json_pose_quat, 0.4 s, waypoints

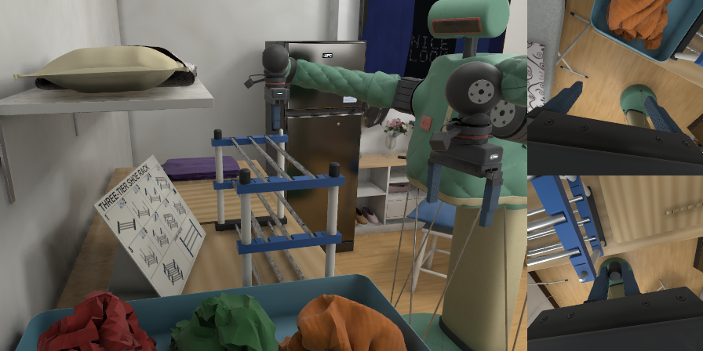R 636 -175 330, 0 0 -100, -5 -100 0, 23. L 529 563 305, 0 0 -100, 13 -99 0, 110. Base. Camera 1060 1151 590, -27 -92 -30, -96 28 -1
{"right": {"position": [0.636, -0.175, 0.330], "rotation": [0.002, 1.000, -0.027, 0.001], "gripper": 0.023}, "left": {"position": [0.529, 0.563, 0.305], "rotation": [0.000, 0.998, 0.063, -0.001], "gripper": 0.110}, "base": [0.000, 0.000, 0.000]}

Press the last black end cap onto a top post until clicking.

{"right": {"position": [0.631, -0.146, 0.366], "rotation": [0.002, 1.000, -0.027, 0.000], "gripper": 0.000}, "left": {"position": [0.529, 0.562, 0.305]}}
